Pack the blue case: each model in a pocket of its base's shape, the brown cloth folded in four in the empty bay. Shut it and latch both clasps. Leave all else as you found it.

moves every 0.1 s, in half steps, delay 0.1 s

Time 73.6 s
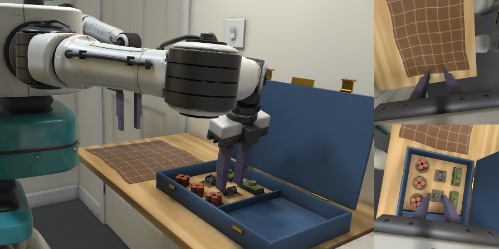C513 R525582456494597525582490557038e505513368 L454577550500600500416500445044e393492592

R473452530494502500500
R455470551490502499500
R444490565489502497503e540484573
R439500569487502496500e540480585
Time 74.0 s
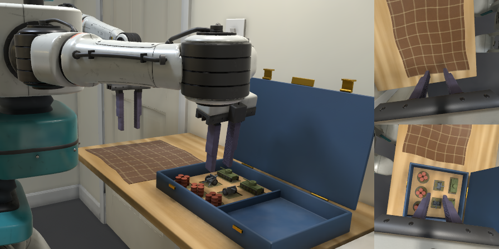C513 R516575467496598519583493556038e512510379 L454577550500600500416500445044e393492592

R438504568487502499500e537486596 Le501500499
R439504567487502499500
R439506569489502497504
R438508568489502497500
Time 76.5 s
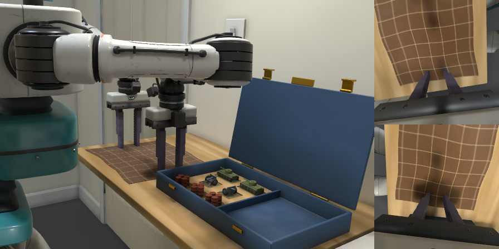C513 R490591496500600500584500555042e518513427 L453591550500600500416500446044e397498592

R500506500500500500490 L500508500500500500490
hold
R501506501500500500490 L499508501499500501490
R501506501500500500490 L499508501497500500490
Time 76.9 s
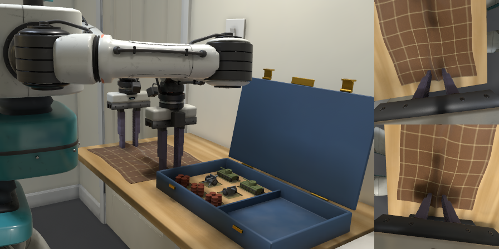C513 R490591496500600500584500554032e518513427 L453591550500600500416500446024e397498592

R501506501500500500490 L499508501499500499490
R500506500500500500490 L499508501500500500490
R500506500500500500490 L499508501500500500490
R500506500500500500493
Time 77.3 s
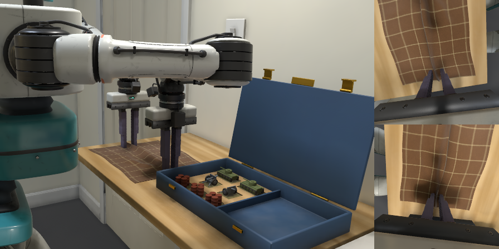C513 R490591496500600500584500554013e518513427 L453591550500600500416500446014e397498592

R500506500500500500493 L500508500499500501493
L500508500499500501493
R501506499500500500495 L499508501500500500493
hold
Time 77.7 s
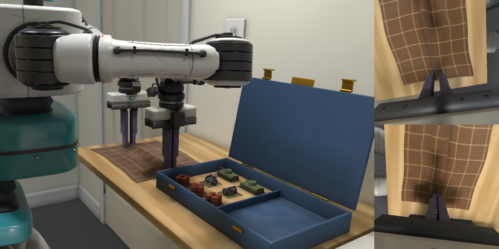C513 R490591496500600500584499555002e518513427 L453591550500600500416500446009e397498592

hold
L500508500499500501495
hold
hold
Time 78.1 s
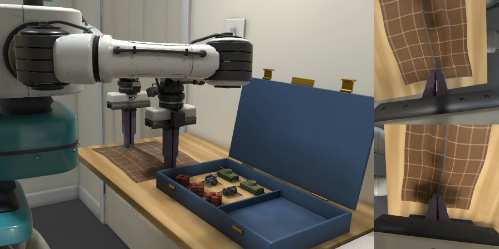C513 R490591496500600500584499555002e518513427 L454591550500600500416500446004e397498592

hold
hold
R500500500 L499502501
R500488500 L499490501
R500478500 L500478500
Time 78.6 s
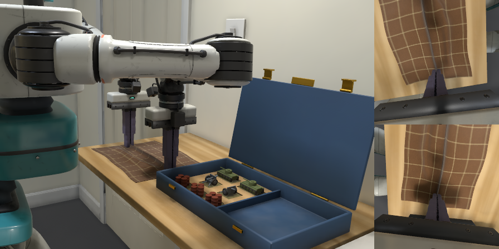C513 R490590496500600500584500554002e518512427 L453590550500600500416500446002e396498592

R501472499 L500472500
R501478499 L500478500
hold
hold
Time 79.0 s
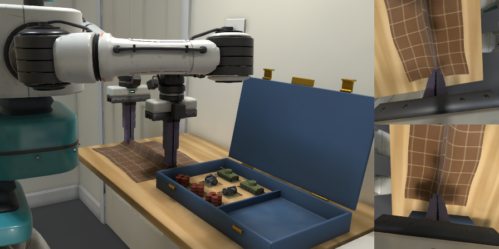C513 R490586496500600500584500554002e518510427 L453586550500600500416500446002e395496592

hold
hold
R504496504 L504496504
R511488508 L510490507
R521478513 L521478513
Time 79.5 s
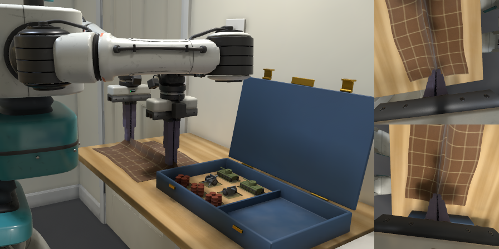C513 R491585497500600500584500555002e518510427 L454585551500600500416500446002e395496592

R531470520 L531470520
R540464525 L540464525e513480493
R544458527 L544458530
R548456528 L545456531
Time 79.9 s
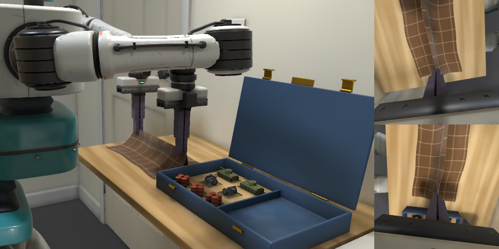C513 R499577502500600500584500555002e518506429 L463577556500600499416499446002e398492590

R547456530 L545456531
R545456528 L545456531
R548456528 L545456531
R548456528 L545456531
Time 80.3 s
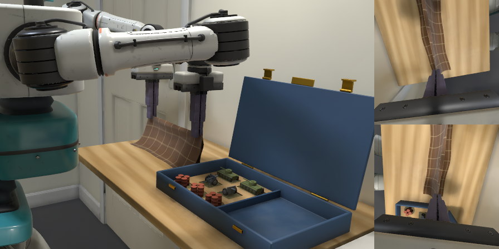C513 R510567508500600500584500555002e516502433 L473567563500600499416499446002e403490588

R545456528 L545458531
R542460525 L541462527
R535468521 L534468523
R525478514 L524476518
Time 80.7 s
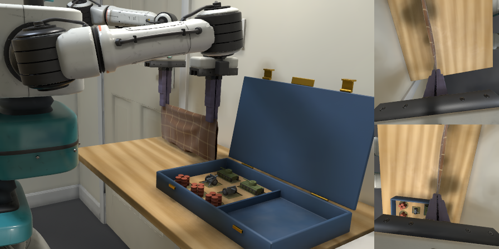C513 R519558514500600500584500555002e513499440 L482558569500600499416499446002e409487586

R514486508 L513486510e507488493
R503498500 L501498501503500497500
R493508493500500497500 L490510496
R482522487501500496500 L479522490503500497500
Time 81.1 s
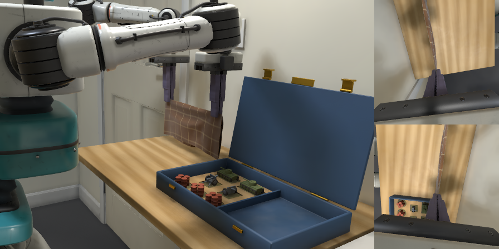C513 R520557515501600501584499555002e513498440 L483557569501600500416501446002e409486585

R472530480503500494500 L470530482504498496500
R463538475504500493500 L462538476506500494500
R459542470504500493500 L458542475504500493500
R456546470504500496500 L455544475503500494500
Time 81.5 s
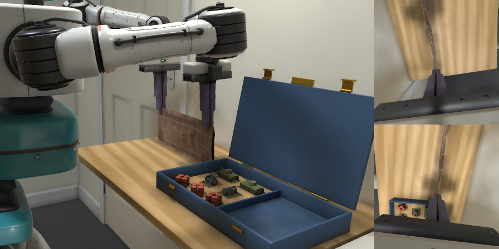C513 R512565510506600504583493555002e516501433 L475565564506600504416507446002e402488588

R456546470504502496500 L453546473503500494500
R456546470504502493500 L453546470504500493500
R456546470504500493500e504508482 L453546470504500493500
R456544470503500494500 L453546470504500496500e479510507
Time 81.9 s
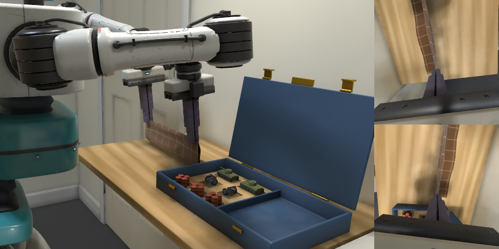C513 R502575504511599508583486554002e518504427 L465575558511599507416513447002e395492591

R457544469503500494500 L455544472504498496500e482510507
R457544469503500494500 L456542473504498493500e482514507
R458540472503500494500 L458542475503500494500e484514507
R465536476501500496500 L463536477503500497500
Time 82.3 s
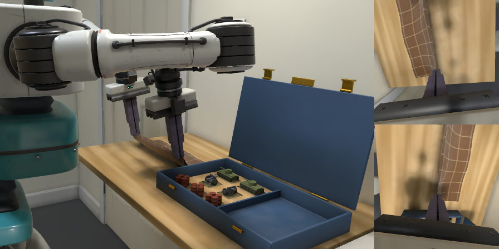C513 R493584498516598510582481553002e518507425 L456584552516598510417519447002e391494592

R474530480 L472530483
R483522486501500499500 L477522489
R487516490500500500524 L484514493500500500524
L492508497
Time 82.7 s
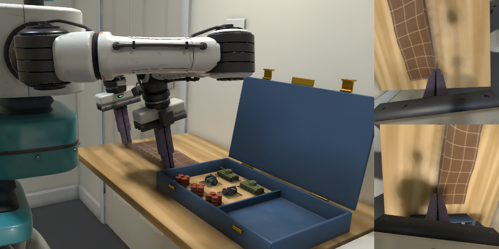C513 R488589495516598511582480554002e518510425 L451589549517598510418520447002e391497593

hold
hold
hold
hold
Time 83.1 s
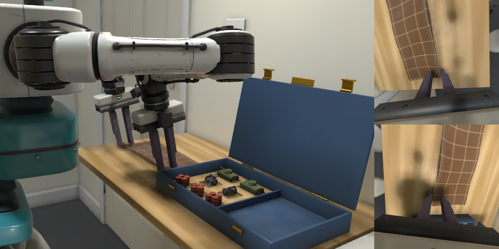C513 R488590494516598511582480554026e518510425 L451590549517598510418520447026e391497593

R500498500 L501498499
R500488500 L500490500
R499474501 L500476500
R497454506499494499500 L500454500500502500500
R497440514497486500505 L499438501500506500500
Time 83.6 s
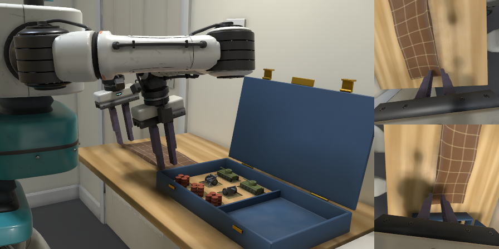C513 R488584495517598511581480555026e518507426 L451584549517598510417520447026e389495593

R497450523496476501500 L497440506500516503500
R496472527496466501508 L496452510500526506504
R496488530496464501500 L496470513500532506500
R494496531496464501503 L496484513500534506506e483496497
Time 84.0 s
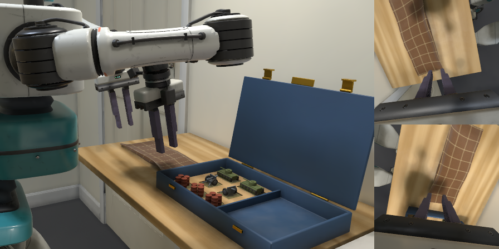C513 R487576500513598511567483573034e517503429 L450573551516599507409517463026e382493593

R494500531494464500500 L496490513501534507500
R494502528494464500504 L496494513503534506508
R494502528496464501500 L493496513501534504500
R494500528496462501503 L493496513500532506500
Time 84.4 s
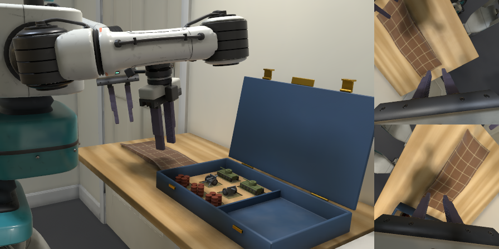C513 R486576507509599510544487589041e516504434 L449571554513599505402513489034e379493593

R496500527496462501500 L494494511500534506500
R497500528496464501503 L494494511500534506503
R494500528496464501500 L494496511501534507500
R496500527496464501503 L496496513501534507500
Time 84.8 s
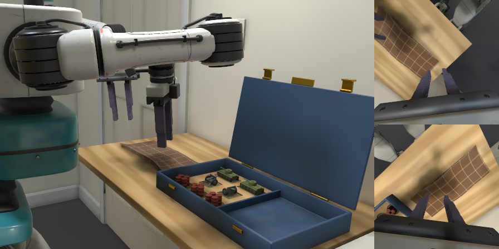C513 R485576513505599508516491598047e514504440 L448570557509600502401509515037e377494593

R496502527496464501500 L494496511500534506500e496496499
R496502527494464500503 L493496513500534506504
R496500527496464499500 L493494513500534506500
R496500527496464501503 L494494514500532506500
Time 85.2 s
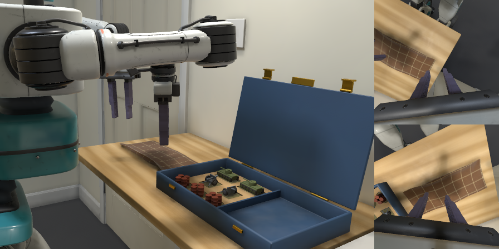C513 R484576519503600506488495599053e512505446 L446569559505600500408504540041e376494593

R496500527496464501500 L493496513500532506500
R496500530496464501504 L493496513501532504503
R496500530496464501500 L494496511501528504500
R497500528497464500500 L496496510501520504500
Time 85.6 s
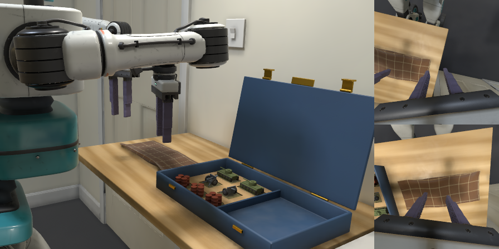C513 R483576525500600502461498592060e508506453 L445568562501600500420501561044e376495593

R497500525497470500500 L499498504500512503500
R497500520497478500500
R499502510499488499500 L500500500
R500502503500496500503
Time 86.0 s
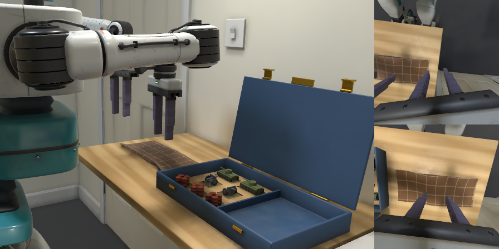C513 R483577530500600500446500584060e505507458 L445568563500600500424500565044e376495593

R500500500 L500500500
hold
hold
hold
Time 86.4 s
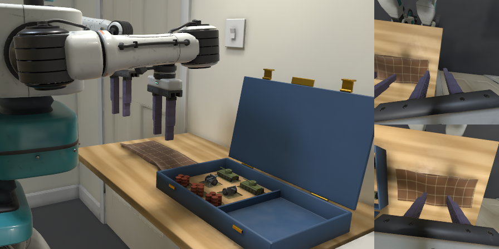C513 R482577530500600500446500584063e505507458 L445568563500600500424500565044e376495593

hold
R500512497
R499526496500498500500
R497544494
R497556494499498499500
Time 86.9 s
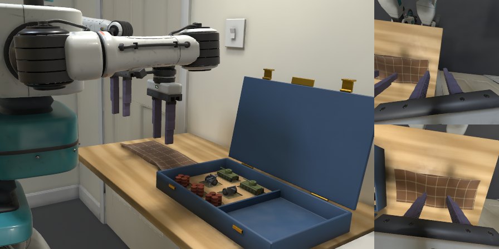C513 R482582529500600500445500583063e505510458 L445568563500600500424500565044e376495593

R497550494499498499500
R497536497
R499524499
R500516500
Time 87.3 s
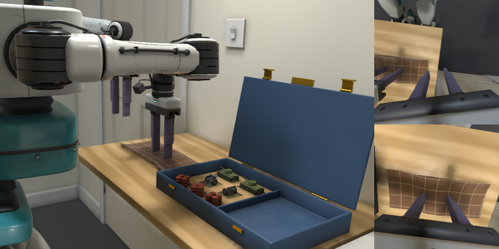C513 R482591528500600499444501583063e505514458 L445568563500600500424500565044e376495593

R500510500
R500508500500498500490
R500508500500498500490
R500508500500500500490
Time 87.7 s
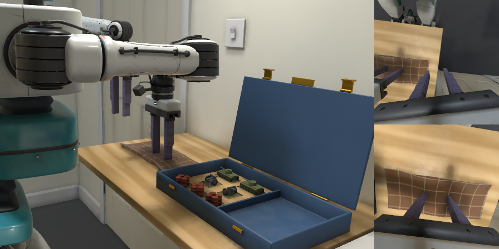C513 R482591528500600500443500582059e505514458 L445568563500600500424500565044e376495593

R501508499500500500490
R500508497500500500490
R500508497499500499490
R499508499497500500490
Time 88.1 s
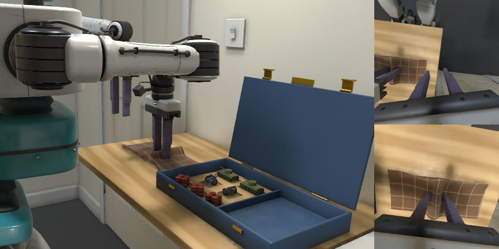C513 R482591528501600500444500583040e505514458 L445568563500600500424500565044e376495593

R499508499499500501490
R501508499500500500490
R501508499500500500490
R500508497500500500490
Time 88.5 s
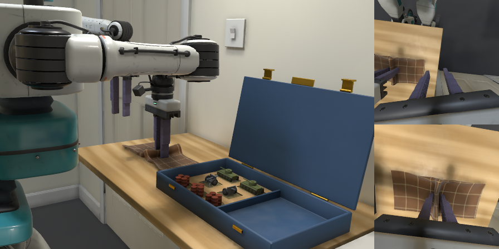C513 R482591528501600500444500583021e505514458 L445568563500600500424500565044e376495593

R500508497499500501490
R500508497497500500493
R499508499499500499494
R499506499500500500495
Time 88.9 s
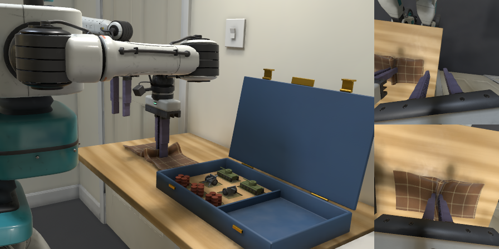C513 R482591528501600500444501583010e505514458 L445568563500600500424500565044e376495593

R499496499499500501495
R499486499499500501495
R500478500
R500476500
